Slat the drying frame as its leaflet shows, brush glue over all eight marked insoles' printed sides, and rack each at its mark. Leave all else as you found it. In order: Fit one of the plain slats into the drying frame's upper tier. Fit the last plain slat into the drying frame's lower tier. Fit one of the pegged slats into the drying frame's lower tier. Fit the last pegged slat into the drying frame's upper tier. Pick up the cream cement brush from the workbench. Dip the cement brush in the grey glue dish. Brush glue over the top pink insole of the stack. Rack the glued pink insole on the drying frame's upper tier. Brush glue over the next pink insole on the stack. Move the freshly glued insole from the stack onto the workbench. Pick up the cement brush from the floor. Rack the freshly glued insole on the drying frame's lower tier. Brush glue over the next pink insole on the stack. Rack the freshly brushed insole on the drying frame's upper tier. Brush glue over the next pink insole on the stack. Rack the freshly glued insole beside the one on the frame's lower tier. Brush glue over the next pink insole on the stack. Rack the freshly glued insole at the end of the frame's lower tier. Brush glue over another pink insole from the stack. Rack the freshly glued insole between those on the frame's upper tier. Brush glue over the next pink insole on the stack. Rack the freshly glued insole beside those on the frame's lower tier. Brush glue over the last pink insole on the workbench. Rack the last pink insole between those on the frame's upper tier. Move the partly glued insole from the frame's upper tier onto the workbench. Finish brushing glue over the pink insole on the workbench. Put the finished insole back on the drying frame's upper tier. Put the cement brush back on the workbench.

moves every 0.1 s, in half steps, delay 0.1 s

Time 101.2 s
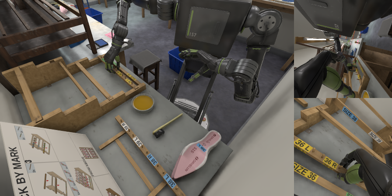C548 R452637432507600503424507435019t514533625i521565626m505568626r490540566l478539559e471557517 L543599382426564518518545413096t515512623i521394624m504394625r487393622l472396602e622634373

Rt500526491
R500500497
hold
Rt497506498m499494499
Rt497508497m499491498
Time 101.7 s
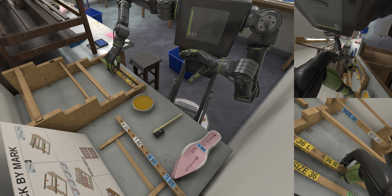C548 R452637432506600502424506435017t514535625i521567626m504568626r490540566l478539559e472557517 L543599382426564518518545413096t515512623i521394624m504394625r487393622l472396602e622633373

Rt497509496m499489497
Rm500489496
Rt498515495m501490495
Rt499521494m501492496
hold
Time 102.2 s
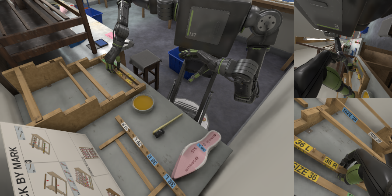C548 R452637432506600502424506435017t513532625i521564625m503564625r490540566l478539559e471557517 L542599382426564518518545413096t515512623i521394624m504394625r487393622l472396602e622633373

hold
Rt498509498m501501500
Rt498513496
Rt499518494m502501500
Rt500521493m501499500
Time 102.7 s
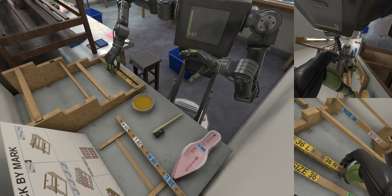C548 R452637432506600502424506435018t513533625i521565626m504566626r490540566l478539559e471557517 L543599382426564518518545413096t515512623i521394624m504394625r487393622l472396602e622633373

R501500498t500523492m501498499
Rt500525492m499496499
hold
hold
Rt497505498m500497499
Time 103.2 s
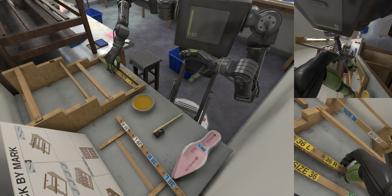C548 R452637432506600502424506435017t513535625i521567626m504567626r490540566l478539559e471557517 L543599382426564518518545413096t515512623i521394624m504394625r487393622l472396602e622633373

Rt498507496m500494498
Rt497507497m500492498
Rt498509496m500491497
Rt499515495m500491497
Rt499520494m500492497
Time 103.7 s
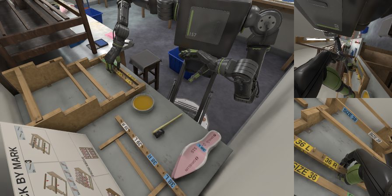C548 R452637432506600502424506435018t512532625i521564625m504564625r490540566l478539559e471557517 L542599382426564518518546413096t515512623i521394624m504394625r487393622l472396602e622633373

hold
hold
Rt498509498m501501500
Rt499514497
Rt496494499i500507500m500508500
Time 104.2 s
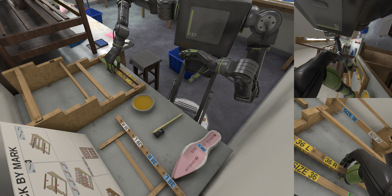C548 R452637432506600502424506435018t512532625i521565626m504566626r490540566l478539559e471557517 L542599382426564518518545413096t515512623i521394624m504394625r487393622l472396602e622633373

Rt496490498i499506499m499506498
Rt497492497i499506499m499506498
Rt498488498i500508500m499505500
Rt499495499i500505500m500503501
Rt499499501i501502501
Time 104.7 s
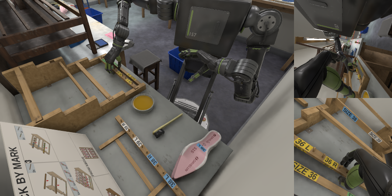C548 R452638432506600503424506435040t508520623i521575625m503574625r490540566l478539559e471557517 L542599382426564518518545413096t515512623i521394624m504394625r487393622l472396602e622633373

Rt500503501m501499501
hold
Rt500502500i500499500
hold
hold
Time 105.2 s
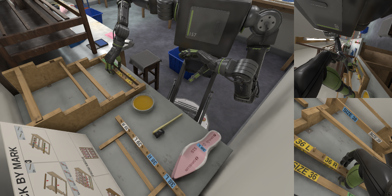C548 R452637432506600503424506435036t508523624i521574626m504574626r490540566l478539559e471557517 L542599382426564518518545413096t515512623i521394624m504394625r487393622l472396602e622633373

hold
R503472500499500504500t507502501i502495500m502495500
R500444494498502509500
R487434470498502509500t506500501i502498500m502498500
R472440438498500506500t503507499i501498499m500497499r500500499
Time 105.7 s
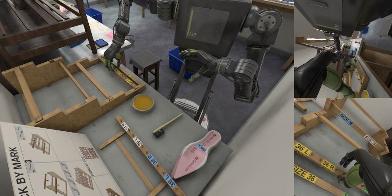C548 R450628429502600501424502435030t514525625i523569626m506569626r490540566l478539559e472557518 L543599382426564518518545413096t515512623i521394624m504394625r487393622l472396602e622633373

R460454415499500504500t501501500i500499500m500499500
R457468404
R470476397
R490478393
R515480394t500499500
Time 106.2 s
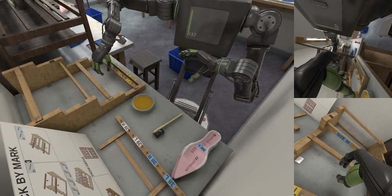C548 R442620403500600501424501435028t515526624i523569626m506568626r490540566l478539559e455561495 L542599382426564518518545413096t515512623i521394624m504394625r487393622l472396602e622633373

R537484400
R550490403500500500500e464504392
R556492405
R560492407r500500501
R562494408
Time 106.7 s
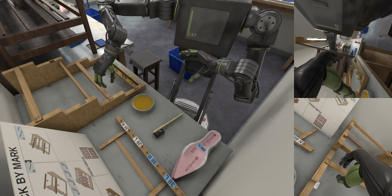C548 R454618376500600501424501435028t515525624i523569626m506568626r490540566l478539559e447563464 L542599382426564518518546413096t515512623i521394624m504394625r487393622l472396602e622634373

R560496407
R559502405
R557508407e522502387
R557514407
R556518405498502499500
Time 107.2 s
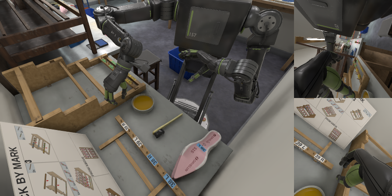C548 R470620350500600501423500436028t515525624i523569626m506568626r490540566l478539559e451565433 L542599382426564518518545413096t515512623i521394624m504394625r487393622l472396602e622633373

R555522407
R553522408499502502500
R553522408499502502500e559514411
R552522407e567512415
R552522407e575510417
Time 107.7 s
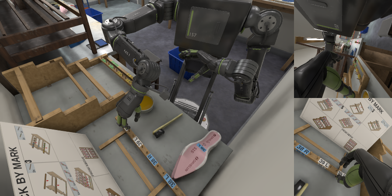C548 R484626324500600501422501437028t515525624i523569626m506568626r490540566l478539559e467569407 L543599382426564518518546413096t515512623i521394624m504394625r487393622l472396602e622633373

R548520415499502502500
R543518426
R529512451
R514506475497500500500
R502500491
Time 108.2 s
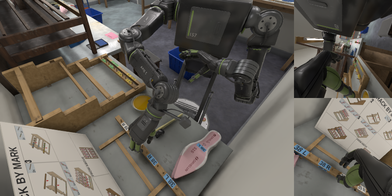C548 R494631307500600501422500438028t515525624i523569626m506568626r490540566l478539559e484572393 L543599382426564518518546413096t515512623i521394624m504394625r487393622l472396602e622633373

hold
hold
hold
hold
hold
